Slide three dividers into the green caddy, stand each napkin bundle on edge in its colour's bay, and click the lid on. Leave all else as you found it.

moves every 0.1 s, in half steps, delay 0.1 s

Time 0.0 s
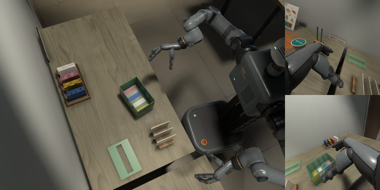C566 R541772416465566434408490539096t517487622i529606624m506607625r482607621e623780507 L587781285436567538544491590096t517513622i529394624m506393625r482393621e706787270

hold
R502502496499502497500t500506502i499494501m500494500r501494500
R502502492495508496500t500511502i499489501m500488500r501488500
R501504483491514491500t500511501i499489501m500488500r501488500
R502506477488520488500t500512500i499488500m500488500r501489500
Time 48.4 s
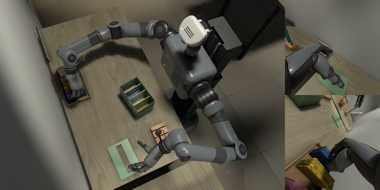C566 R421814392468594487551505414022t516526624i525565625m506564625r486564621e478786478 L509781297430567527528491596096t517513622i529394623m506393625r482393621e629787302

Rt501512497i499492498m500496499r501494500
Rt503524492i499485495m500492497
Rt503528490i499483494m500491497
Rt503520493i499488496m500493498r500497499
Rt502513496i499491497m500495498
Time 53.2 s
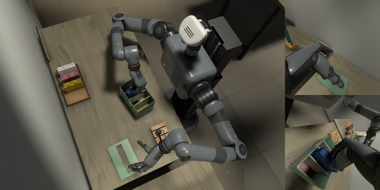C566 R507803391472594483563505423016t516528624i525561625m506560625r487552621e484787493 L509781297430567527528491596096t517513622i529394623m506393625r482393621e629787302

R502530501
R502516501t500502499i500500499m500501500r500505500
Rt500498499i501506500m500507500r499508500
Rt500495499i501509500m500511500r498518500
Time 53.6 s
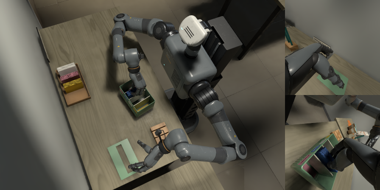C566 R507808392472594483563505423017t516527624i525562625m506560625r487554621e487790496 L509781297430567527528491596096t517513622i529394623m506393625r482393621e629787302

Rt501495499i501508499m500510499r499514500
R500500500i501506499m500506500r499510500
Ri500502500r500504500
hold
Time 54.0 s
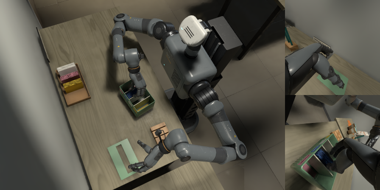C566 R507808391472594483563505423032t517523623i526571624m506571624r485570621e487790496 L509781297430567527528491596096t517513622i529394623m506393625r482393621e629787302

hold
hold
R497482501
R491464500t500497501i500503500m500503500r500503500
R468454502500502500500
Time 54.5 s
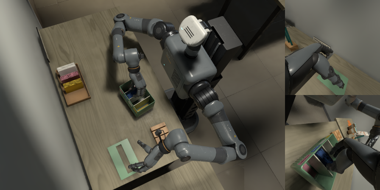C566 R507807392472594483563505423033t517522623i526571625m506571625r485571621e486789495 L509781297430567527528491596096t517513622i529394623m506393625r482393621e629787302

R439458507
R413474512500504500500
R396492513500504500500
R390500512500504500500
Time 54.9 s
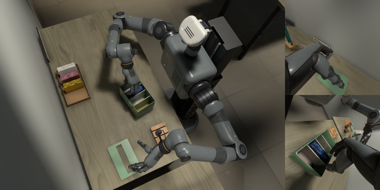C566 R495798393471594483562505422038t517519624i526574625m506574625r485574621e485786496 L509781296430567527528491596096t517513622i529394623m506393625r482393621e629787302

R390502512499504502500
R390502512499504502500
R391502510500504500500
R391500510502504501500e487498481
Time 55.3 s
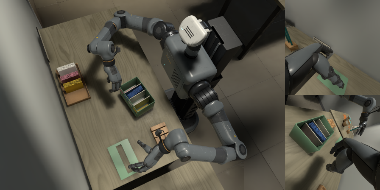C566 R471799396471594483560504420039t517519624i526574625m506574625r485574621e486785498 L509781296430567527528491596096t517513622i529394623m506393625r482393621e629787302

R391500510501504503500e485498475
R393500511499504502500
R392502513499504502500
R390500512501504503500
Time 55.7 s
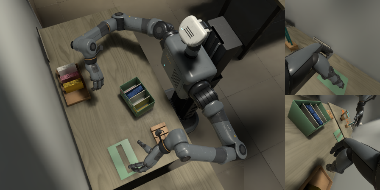C566 R448799398471594484558504419039t517519624i526574625m506574625r485574621e483784492 L509781296430567527528491596096t517513622i529394623m506393625r482393621e629787302

R393500511501504503500
R396500508501504503500
R403500509501504503500
R423500508
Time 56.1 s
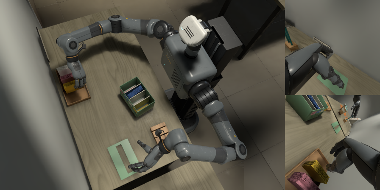C566 R424799401470594485556504417039t517519624i526574625m506574625r485574621e478780484 L509781297430567526528491596096t517513622i529394623m506393625r482393621e629787302

R445498505499502502500
R461498503
R474498503501502503500
R486500502
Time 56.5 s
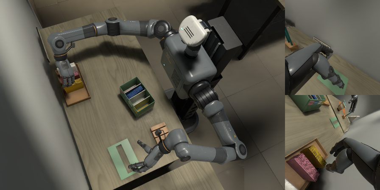C566 R411799402470594485555504416039t517519624i526574625m506574625r485574621e475776476 L509781297430567527528491596096t517513622i529394623m506393625r482393621e629787302

hold
hold
hold
R509510500500502500500
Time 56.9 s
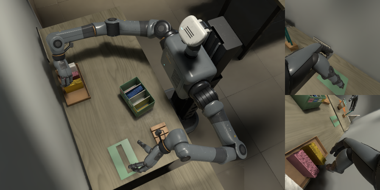C566 R409799403469594485554505416039t517519624i526574625m506574625r485574621e474776475 L509781297430567527528491596096t517513622i529394623m506393625r482393621e629787302

R517524501500504500500
R523538502500504500500
R523546502498504499500
R521548503
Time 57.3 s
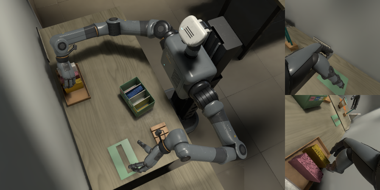C566 R413805403468594486552505415039t517519624i526574625m506574625r485574621e476779478 L509781297430567527528491596096t517513622i529394623m506393625r482393621e629787302

R516544503
R510534502
R505526503
R502514501
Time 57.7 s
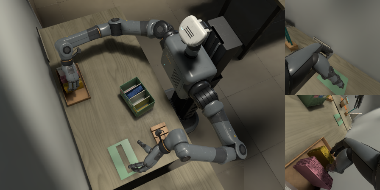C566 R416814404469594486551505414039t517519624i526574625m506574625r485574621e479784482 L509781297430567527528491596096t517513622i529394623m506393625r482393621e629787302

hold
R500500500
Rt500507500i499494500m500494500r500495500
Rm500489500
Rt500507500i499494500m500494500r500495500
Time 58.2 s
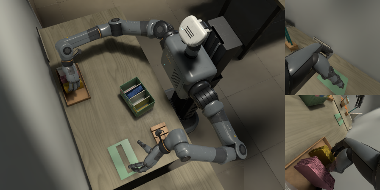C566 R416815404469594486551505414033t517522624i526571625m506572625r485572621e479785483 L509781297430567527528491596096t517513622i529394623m506393625r482393621e629787302

Rt500506500i499494500m500494500r500495500
Rt500506498i500495499m500498499r501492500
Rt501519494i499488497m500494498r501491500
Rt503530489i499482494m500490496r501493500
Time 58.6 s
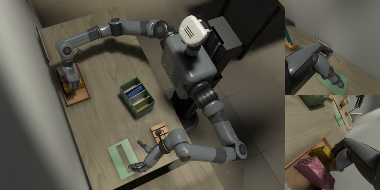C566 R416815404469594486551505414022t517527624i525566625m506565625r486564621e479785482 L509781297430567527528491596096t517513622i529394623m506393625r482393621e629787302

Rt503527490
Rt503521492i499487496
Rt503516494i499490496m500494498r500498500
Rt502511497i499492498m500495499r500497500
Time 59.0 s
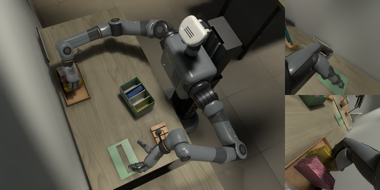C566 R416815404469594486551505414009t516536622i525561624m506562624r486560621e479785482 L509781297430567527528491596096t517513622i529394623m506393625r482393621e629787302

Rt502507498i500494498m500496499
Rt502505499i500496499m500497499r500497499
Rt501504499i500496499m500497499
Rt501503500i500497500m500498500
